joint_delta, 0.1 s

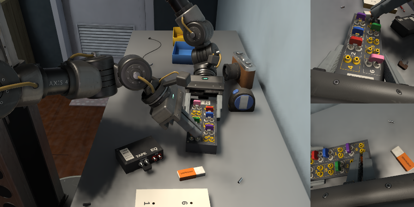R joints 13 8 -65 81 37 -50 -152, 489 -46 60, 68 6 -73, 9 -100 0, 5. L joints 40 14 -94 31 -14 49 -151, 497 71 23, 7 -90 -43, -100 -8 0, 75. Torso joints 944. Camera 538 -612 522, -21 80 -56, 97 24 -3

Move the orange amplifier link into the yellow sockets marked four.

R517512476519506473515495 L496476489449508518502490
